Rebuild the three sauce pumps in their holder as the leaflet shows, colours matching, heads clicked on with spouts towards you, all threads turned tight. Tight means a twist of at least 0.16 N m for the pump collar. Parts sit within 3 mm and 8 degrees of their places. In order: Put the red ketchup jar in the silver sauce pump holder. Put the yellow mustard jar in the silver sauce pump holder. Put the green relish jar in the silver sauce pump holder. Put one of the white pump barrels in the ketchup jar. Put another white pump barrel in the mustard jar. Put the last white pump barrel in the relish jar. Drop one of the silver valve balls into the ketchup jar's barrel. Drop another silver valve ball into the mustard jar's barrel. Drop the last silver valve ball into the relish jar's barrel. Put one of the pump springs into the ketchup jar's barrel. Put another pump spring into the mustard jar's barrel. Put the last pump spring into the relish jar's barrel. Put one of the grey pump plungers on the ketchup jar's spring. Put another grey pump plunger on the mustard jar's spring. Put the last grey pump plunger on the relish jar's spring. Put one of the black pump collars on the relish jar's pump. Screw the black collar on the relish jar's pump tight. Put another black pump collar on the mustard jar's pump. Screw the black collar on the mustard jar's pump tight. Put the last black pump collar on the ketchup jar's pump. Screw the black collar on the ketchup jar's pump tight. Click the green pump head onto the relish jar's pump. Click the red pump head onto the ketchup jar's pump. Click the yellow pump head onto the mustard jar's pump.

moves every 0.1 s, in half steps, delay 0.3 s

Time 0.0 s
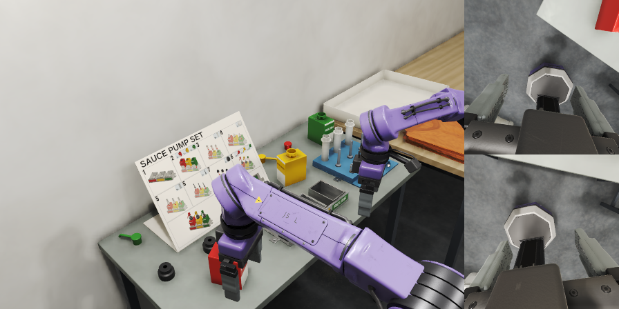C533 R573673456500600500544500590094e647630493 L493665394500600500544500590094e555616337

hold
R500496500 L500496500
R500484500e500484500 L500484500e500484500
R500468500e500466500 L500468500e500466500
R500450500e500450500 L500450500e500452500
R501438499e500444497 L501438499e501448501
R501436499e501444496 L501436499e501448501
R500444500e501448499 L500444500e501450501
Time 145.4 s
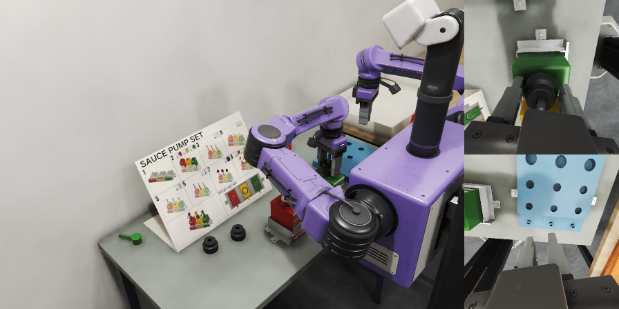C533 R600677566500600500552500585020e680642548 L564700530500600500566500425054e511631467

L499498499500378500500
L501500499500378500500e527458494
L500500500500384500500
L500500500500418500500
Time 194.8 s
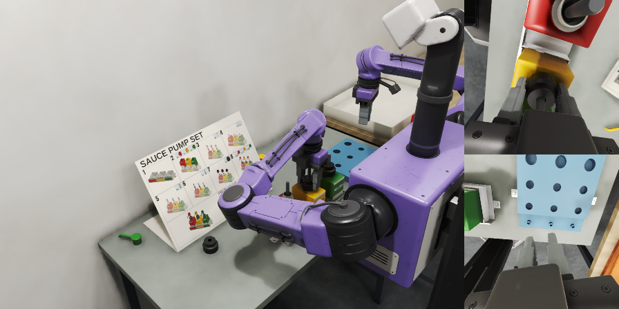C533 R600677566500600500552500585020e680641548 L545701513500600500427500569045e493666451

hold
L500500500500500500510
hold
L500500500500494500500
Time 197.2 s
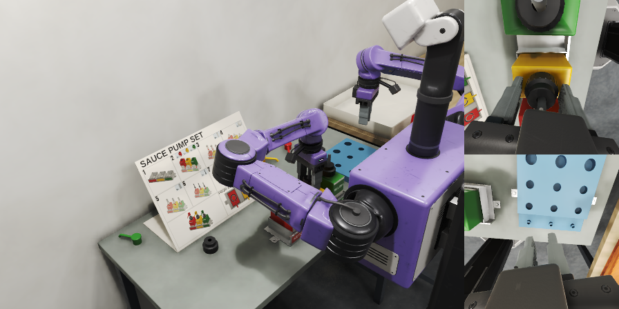C533 R600677566500600500552500585020e680642548 L545701513500600500568500427055e491631451

L500498500500372500500
L500498500500378500500e523454499
L500498500500416500500
L500500500500458500500
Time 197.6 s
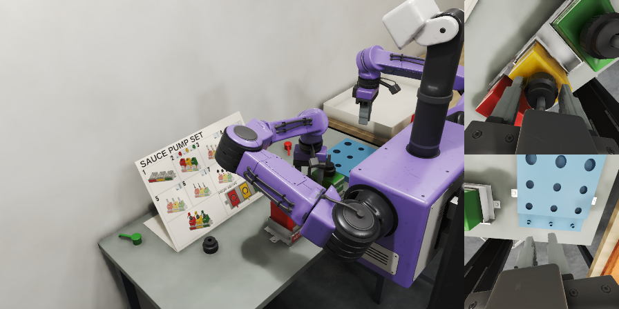C533 R600677566500600500552500585020e680641548 L546701513500600500599500487055e494624451

hold
L499500499500498500486
hold
hold
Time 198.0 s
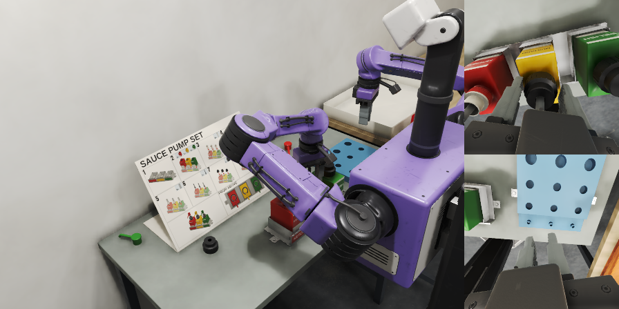C533 R600677566500600500552500585020e680641548 L546701513500600500594500534055e497618451

hold
L500500500500508500500
L500500500500544500494
L500500500500586500500e480536501
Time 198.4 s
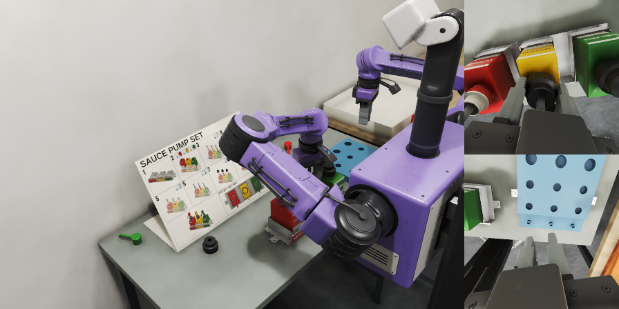C533 R600677566500600500552500585020e680641548 L545701513500600500594500534045e497618450

L500500500500616500500
L501500499500628500500e476558503
L501500499500632500500
L500502500500626500500e482558502
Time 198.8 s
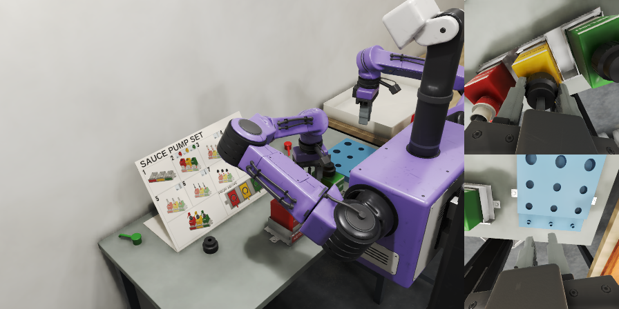C533 R600677566500600500552500585020e680641548 L545700513500600500600500494046e495622451

L500502500500602500500
L500502500500574500500
L500502500500554500500
L500502500500548500500e496524502
